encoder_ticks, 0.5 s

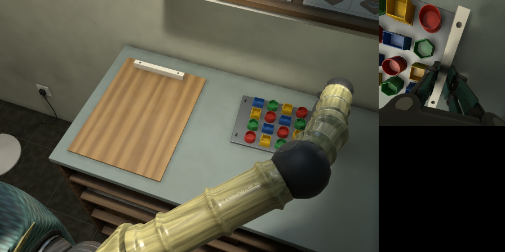R joints 130 47 10 68 -42 -62 -13, 795 -710 47, 1 0 -100, 3 -100 0, 19. Torso joints 602. Base. Camera -14 -488 1091, 54 17 -82, 31 -95 1
3532,2586,2157,2819,1571,1339,1902,19,602,0,0,2048

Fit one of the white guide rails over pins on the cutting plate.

3524,2587,2157,2820,1572,1348,1902,10,602,0,0,2048
